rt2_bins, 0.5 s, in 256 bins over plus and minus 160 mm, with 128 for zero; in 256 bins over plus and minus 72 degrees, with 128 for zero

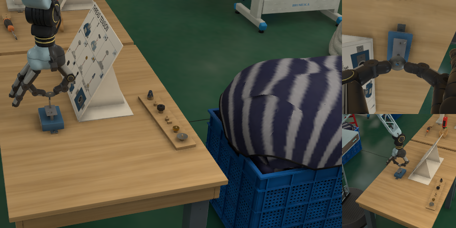R 590 154 108, 0 0 -100, -100 4 0, 23, tips 0 -27 158, 30 109 169, 0 19 160, -30 109 169. Camera 252 -1349 952, 40 76 -51, 90 -43 6

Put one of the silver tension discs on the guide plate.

0 127 130 126 128 128 128 241 128 128 128 128 128 128 128 128 128 128 128 128
